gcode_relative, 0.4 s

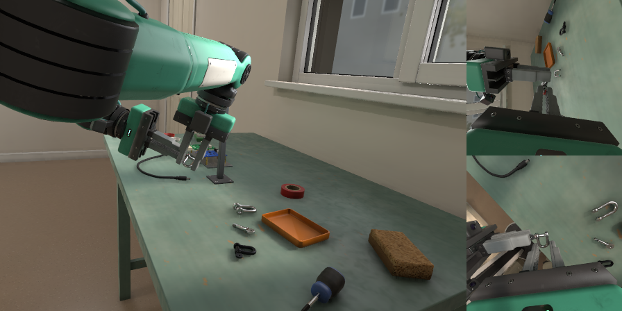R 669 -197 117, -23 23 -95, 67 -67 -32, 23. L 669 -154 126, 66 -67 -35, -19 30 -93, 8. Camera 356 -724 301, 61 75 -26, 78 -62 8

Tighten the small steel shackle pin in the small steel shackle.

T1 G91 G1 X1.6 Y-2.4 Z-1.2 A0.0 B0.0 C0.0 S0.0
T2 G91 G1 X-4.3 Y5.8 Z1.6 A-0.3 B0.3 C0.4 S15.9
